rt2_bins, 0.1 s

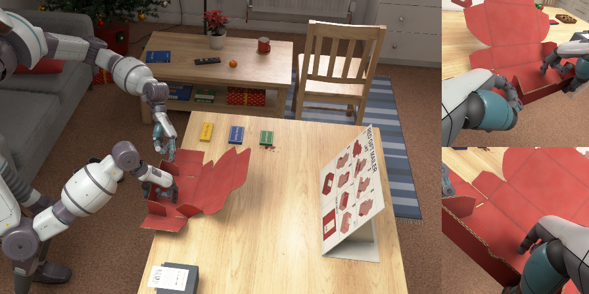R 650 -42 796, -8 -2 -100, 98 18 -8, 40, tips 22 23 153, 20 113 154, 8 53 89. L 585 164 827, -36 -57 -73, -93 28 24, 0, tips 44 -95 117, 39 -136 150, 7 -50 80. Base. Camera 1028 -1320 2161, -9 76 -64, 99 13 2

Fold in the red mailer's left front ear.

0 128 128 128 128 128 128 214 128 126 128 128 131 128 128 128 127 122 120 129 128 132 126 255 128 128 128 129 128 128 128 128 128 128 128 128
